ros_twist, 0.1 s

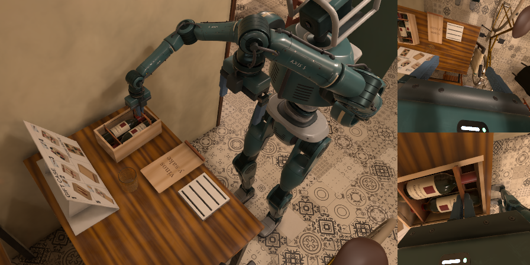R 463 -497 865, 0 1 -100, -100 -7 0, 5. L 475 78 1420, 0 0 -100, 0 100 0, 110. Base. Camera 926 430 2025, -41 -46 -79, -77 64 4

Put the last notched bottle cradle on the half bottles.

right_twist: {linear: {x: -0.003, y: -0.001, z: -0.087}, angular: {x: 0.00, y: 0.03, z: 0.00}}
right_gripper: {position: 0.000}
left_twist: {linear: {x: 0.000, y: 0.000, z: 0.000}, angular: {x: 0.00, y: 0.00, z: 0.00}}
left_gripper: {position: 0.110}
cmd_vel: {linear: {x: 0.000, y: 0.000}, angular: {z: 0.00}}
